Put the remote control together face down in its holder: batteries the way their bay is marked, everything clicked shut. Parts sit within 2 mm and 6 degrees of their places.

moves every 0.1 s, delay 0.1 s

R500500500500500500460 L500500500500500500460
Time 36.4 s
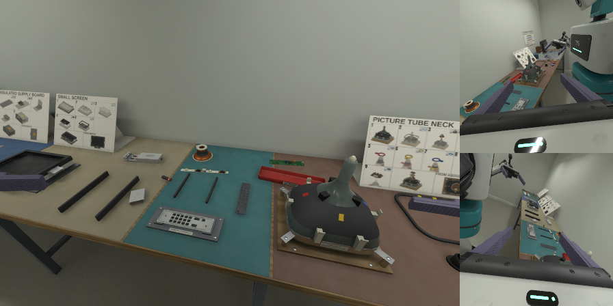C533 R569565281413522545538470587128e609600198 L435552282595519525525503403128e380589210

R495500506500500500460 L494503501500498501460
R487500515500500500460 L484509502499495503460
R477500526 L471516504498492506500
R469500535500500500460 L460522506497489508500
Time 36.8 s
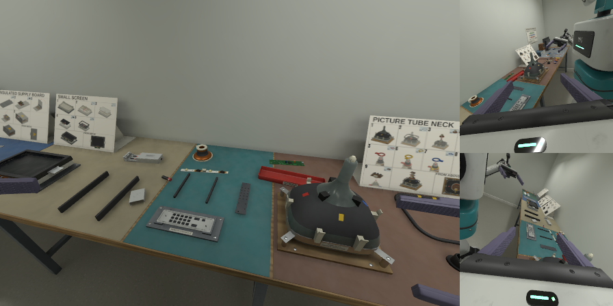C533 R563565287413522545537470588090e612600202 L428556283592524532532503405111e380589207

R466500540500501500468 L454525507496487509460
R465500541e526486531 L452526506495486509468
R465502542500503499500e528480533 L452526506495486509500
R466505542499504499500e528475537 L452525506494486509500
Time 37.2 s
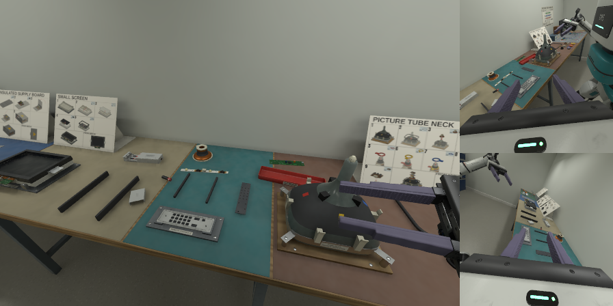C533 R547565305414523545538470587058e624594216 L407567286580538548551502414088e380588201

R467508543497507498500e529467540 L451525506494486508500
R468511545496510497500 L451526505494486508500
R473512537497510497500 L457523504494487507500
R482512527497510498500e514462532 L467517503495490505500
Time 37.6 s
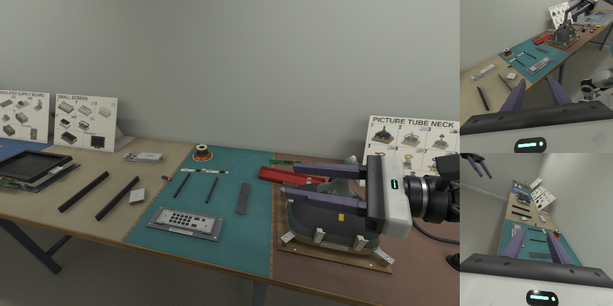C533 R533570323420529553547473584058e636575236 L386578288564551558567501426058e379586198

R488511521496509499500e505474529 L474513503496492504500
R489510519496509498500e502479530 L475513503496492504500
R491512518496510498500e495497528 L472514503496492504500
R494513516495511498500e485525525 L469516502496492504500
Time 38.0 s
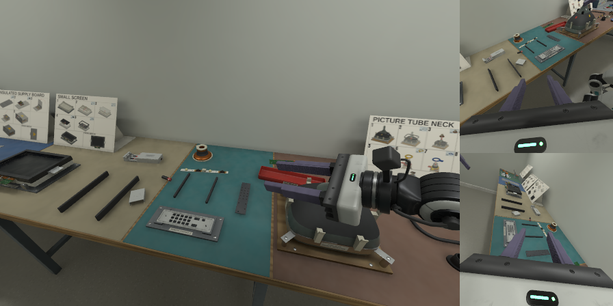C533 R529574331428534561556476579058e637567246 L376584289554557562575501434058e379584197

R494514515495511498500 L469516502495491504500
R494517515494513497500 L463519503494489505500
R494520516492515497500 L456523503492487505500
R494521516491516498500 L452525503491486505500
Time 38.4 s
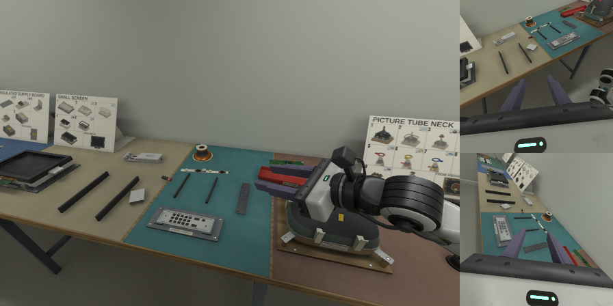C533 R526583339444543571571481568058e624585261 L357593290539567563585500448058e376580197

R495522516491517498500e465523531 L450525503492485505500
R496521516492517498500 L451524503492485504500
R496521516492517498500 L452524503491486504500
R495522515491517499500 L458520502492488503500
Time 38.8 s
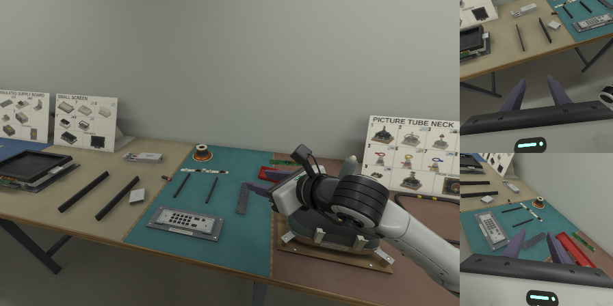C533 R523592346465554576586487549058e608595273 L335604292521577560594500467058e372571200

R495521514491517500500 L468515501494490502500
R495520513492517500500e469502521 L482508501497494502500
R495521513492516500500e480488525 L494503500
R496520514492516501500e483483525
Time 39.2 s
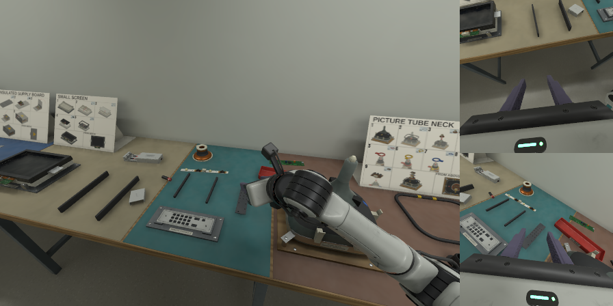C533 R521600351482563576595492529058e596597280 L327609292514581557597500476058e371567202

R496520513492517502500e480486522 L500500501
R495520512492517502500e476490518
R494521512492516502500e475491516
R493520512492516503500e477489516
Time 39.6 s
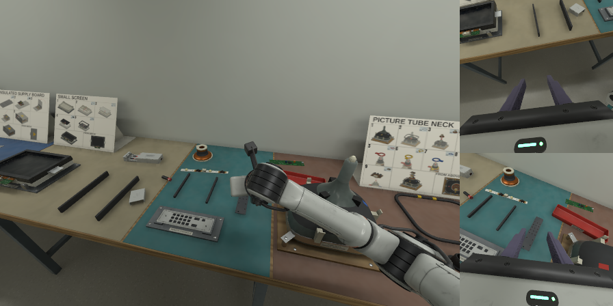C533 R519611358502573569600496501058e584591292 L326609292514581557597500476058e371567202

R494520512492516503500e478486515
R495517510493514503500e482486513
R496512507495511503500e488488510
R497507504498506502500e494492506
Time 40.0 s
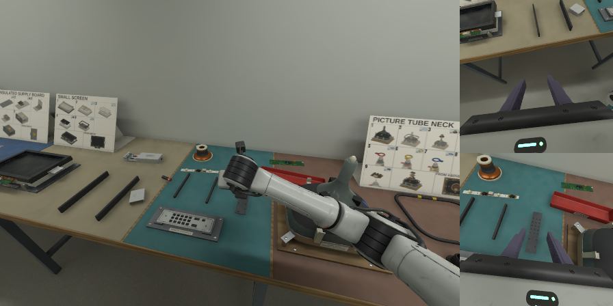C533 R516618363513580559598500479058e576585297 L326609292514581557597500476058e371567202

hold
R500500500500500500500
hold
hold
R501507504e501498501
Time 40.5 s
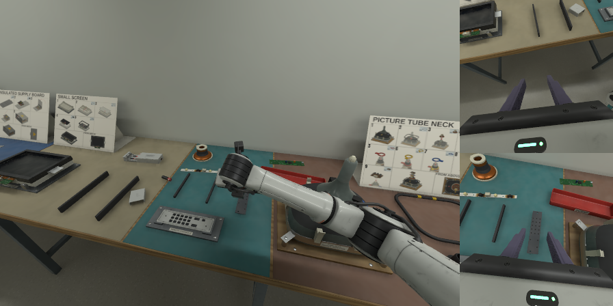C533 R516619363513580559597500478058e575584298 L326609292514581557597500476058e371567202

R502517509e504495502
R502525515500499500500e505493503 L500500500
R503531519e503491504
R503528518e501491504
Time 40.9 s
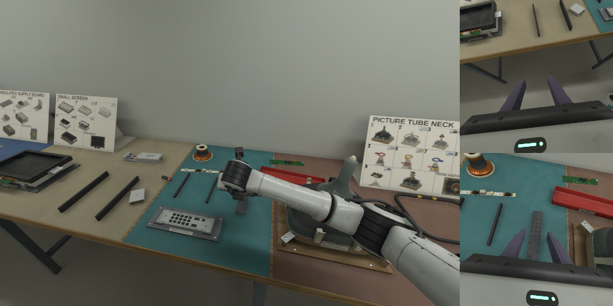C533 R517629369513580559598499478058e576581299 L326609292514581557597500476058e371567202

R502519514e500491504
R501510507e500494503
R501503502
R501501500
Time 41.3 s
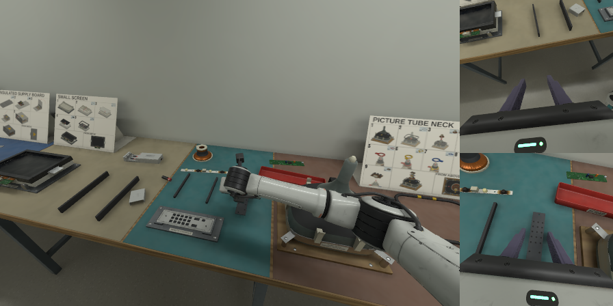C533 R518635373513580559598500479058e576578301 L326609292514581557597500476058e371567202

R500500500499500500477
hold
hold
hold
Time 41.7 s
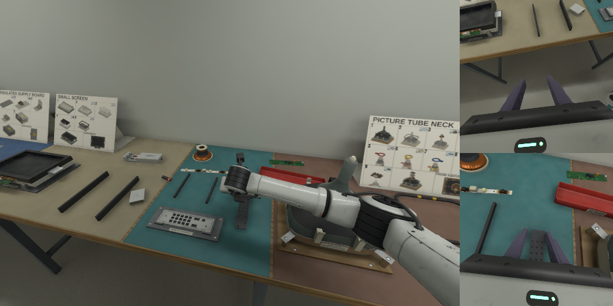C533 R518635373513580558598500478040e576578301 L326609292514581557597500476058e371567202

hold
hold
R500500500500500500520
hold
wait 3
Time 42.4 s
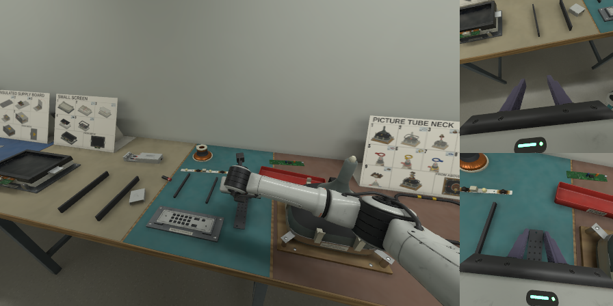C533 R518635373513580558598500478052e576578301 L326609292514581557597500476058e371567202

hold
R499498499
R498492494
R497483488
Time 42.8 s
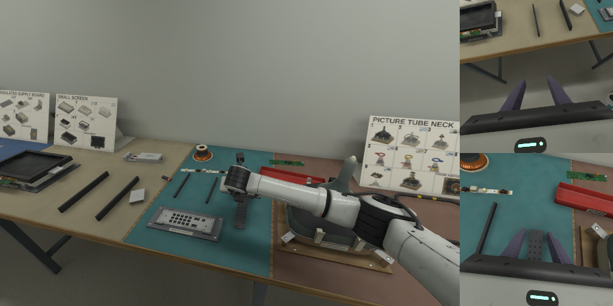C533 R517634373513580558598500479058e576578301 L326609292514581557597500476058e371567202

R496474481
R495467477e506483506
R495465475500500500500e505474509
R495467476e503472509
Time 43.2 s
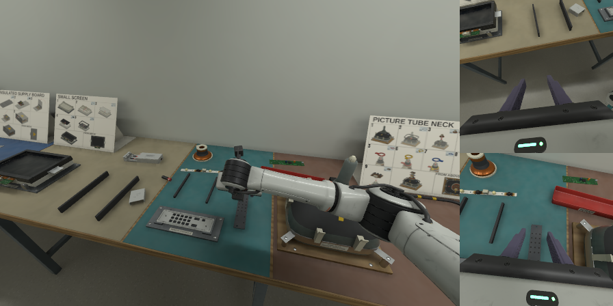C533 R515619362513580559598500479058e579571303 L326609292514581557597500476058e371567202

R496475481e501479506
R498484488e499484504
R499493495
R500498499
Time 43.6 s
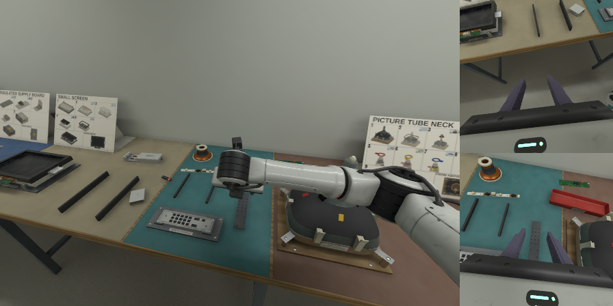C533 R514612357513580559598500479058e579564305 L326609292514581557597500476058e371567202

hold
hold
R500509499
R500519498500499500500
R500530497500498500500
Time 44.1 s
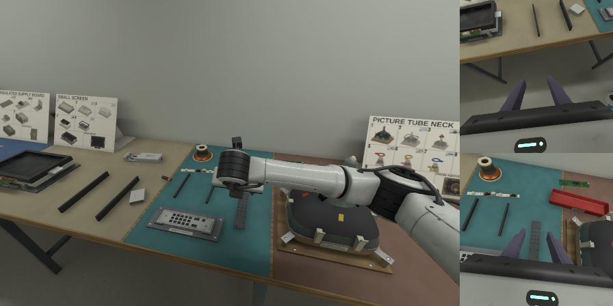C533 R514615356513580558598500479058e580566304 L326609292514581557597500476058e371567202

R500537496501497500500
R501536501
R502531506500499500500
R502522508
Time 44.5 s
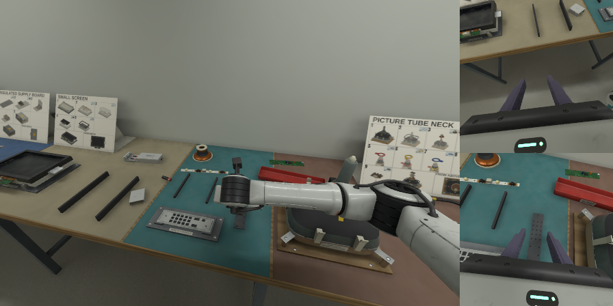C533 R514630356511580559598500482058e581573302 L326609292514581557597500476058e371567202

R501514508500499500500
R500506505
hold
hold
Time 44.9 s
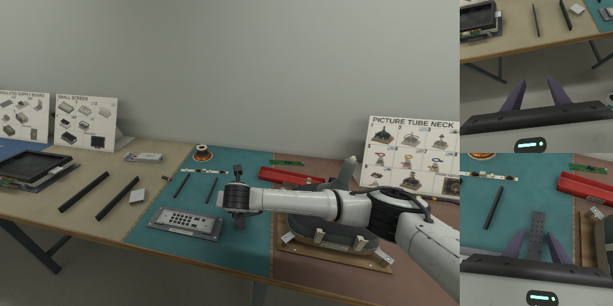C533 R515635359511580559598499483058e580574302 L326609292514581557597500476058e371567202

R500500500500500500477
hold
hold
hold
hold
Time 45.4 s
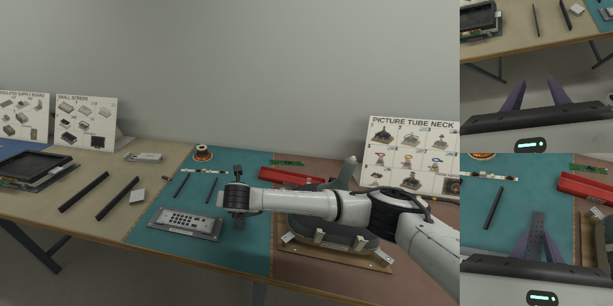C533 R515635359511580559598500483037e580574302 L326609292514581557597500476058e371567202

hold
R500500500500500500496
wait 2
R500489499
R499476497500499500500
R496466495500495500500
R493465495500491500500
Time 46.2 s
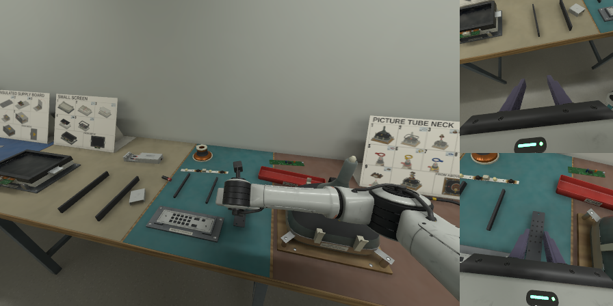C533 R514628358509580560599500485037e582570303 L326609292514581557597500476058e371567202

R490476496500487500500
R487491497500484500500
R487499498500483500500e513495498
R487501497500482500500e512494498
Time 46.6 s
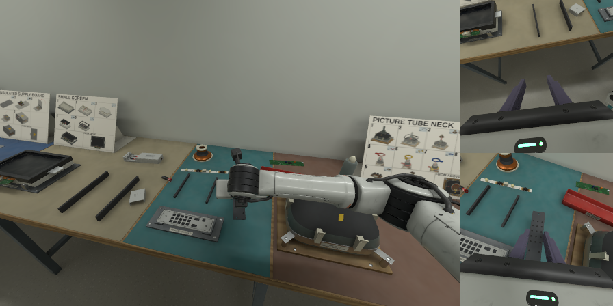C533 R510619356497580560600500506037e586566302 L326609292514581557597500476058e371567202

R487501497500482500500
R487501497499482500500
R488501497499482500500
R488500497500483501500
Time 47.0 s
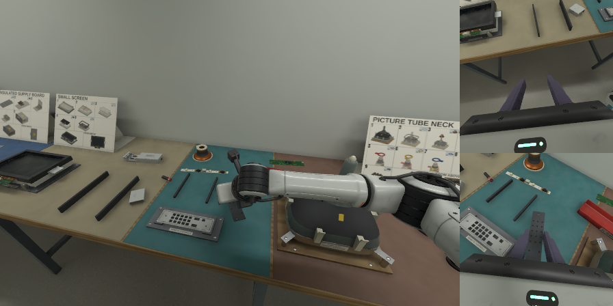C533 R504620355481580557594499533037e591565301 L326609292514581557597500476058e371567202

R487501497500483501500
R487501496500482500500
R488501496500482500500
R488501496500483500500
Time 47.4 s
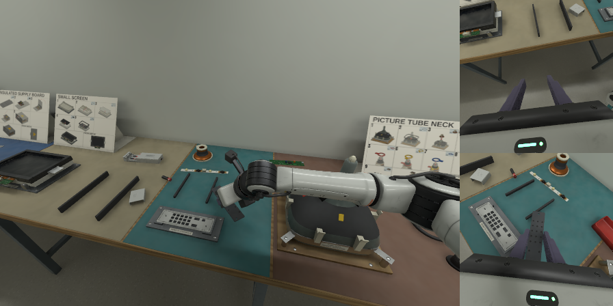C533 R499620354467580550584500555037e594564300 L326609292514581557597500476058e371567202

R488501496500483500500
R488501496500482500500
R489500495500482500500
R489500495500483500500e499494502
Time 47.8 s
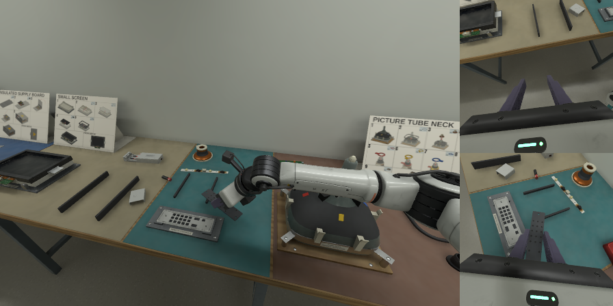C533 R493621351454580538563500577037e595563300 L326609292514581557597500476058e371567202

R488500495500483500500
R488500495500482500500
R489501495500482500500
R490501495500483500500
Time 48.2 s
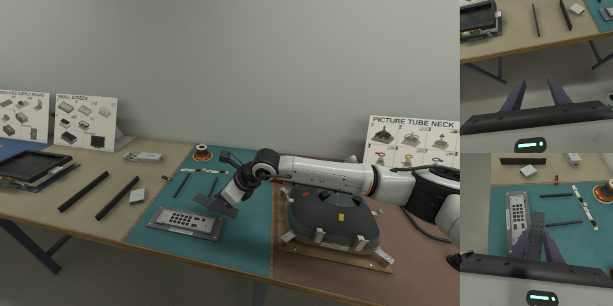C533 R488620349445580524540500591037e592561302 L326609292514581557597500476058e371567202

R492500496500486500500
R494500497500490500500
R497501498500495500500
hold
